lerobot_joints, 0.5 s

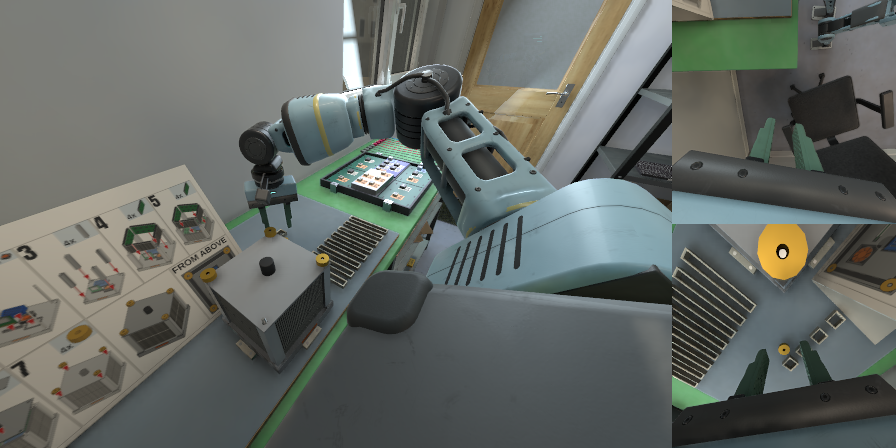R joints -29 132 49 88 112 -74 66, 561 -361 919, 0 1 -100, 59 80 0, 44. L joints 151 79 -85 122 116 -116 126, 346 381 1083, 0 0 -100, -97 25 0, 26. Torso joints 364. Base. Head -55 38. Camera 178 -71 1278, 45 -65 -62, -82 -57 0
{"right_j1.pos": -29.4, "right_j2.pos": 131.8, "right_j3.pos": 48.8, "right_j4.pos": 87.8, "right_j5.pos": 111.8, "right_j6.pos": -74.3, "right_j7.pos": 65.8, "right_grip.pos": 40, "left_j1.pos": 151.2, "left_j2.pos": 78.6, "left_j3.pos": -84.9, "left_j4.pos": 122.5, "left_j5.pos": 116.1, "left_j6.pos": -115.6, "left_j7.pos": 125.7, "left_grip.pos": 23, "t1.pos": 364.2, "forward.pos": 0.0, "left.pos": 0.0, "turn_left.pos": 0.0, "pan.pos": -55.3, "tilt.pos": 38.2}

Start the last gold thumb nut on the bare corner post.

{"right_j1.pos": -40.5, "right_j2.pos": 133.4, "right_j3.pos": 50.2, "right_j4.pos": 77.9, "right_j5.pos": 109.8, "right_j6.pos": -68.9, "right_j7.pos": 31.9, "right_grip.pos": 40, "left_j1.pos": 151.2, "left_j2.pos": 78.6, "left_j3.pos": -84.9, "left_j4.pos": 122.5, "left_j5.pos": 116.1, "left_j6.pos": -115.6, "left_j7.pos": 125.6, "left_grip.pos": 23, "t1.pos": 364.2, "forward.pos": 0.0, "left.pos": 0.0, "turn_left.pos": 0.0, "pan.pos": -55.3, "tilt.pos": 38.2}
